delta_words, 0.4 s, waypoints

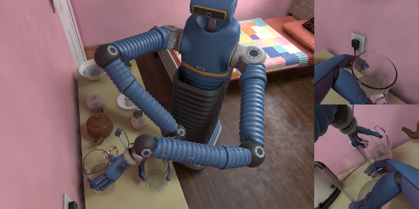R 0 923 413, 1 24 -97, -100 0 -1, 90, tips 15 -7 143, 23 96 142, 6 98 142, -11 99 137. L -235 842 418, -68 66 32, 37 -6 93, 102, tips 5 14 141, 25 -101 143, 7 -106 142, -10 -107 137. Camera 987, 0 74 67, 100 0 0

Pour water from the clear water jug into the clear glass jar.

R right 0 tipaway 0 close 15t500538499i498471498m500483499r501490501 L right 20 up 23 near 14 tipaway 0 open 14t513516496i499490500m499495500r499496500
